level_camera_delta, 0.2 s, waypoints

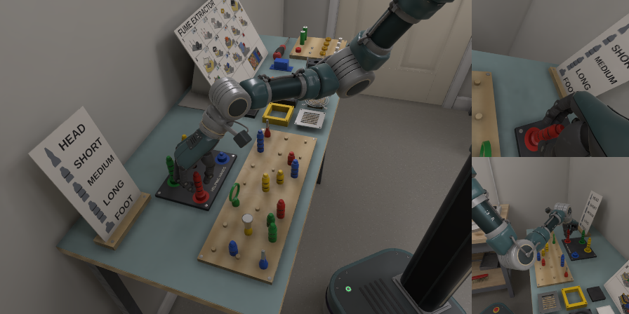R -129 601 542, 0 100 1, -91 0 -41, 22, tips 15 28 124, 24 65 125, 6 65 125, -10 40 66, -21 39 59. Base. Camera 1487, -5 69 72, 100 7 0

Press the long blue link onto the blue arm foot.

R500491501500500500501t500500500i500500500m499500501r500500500l499500500 B500500500
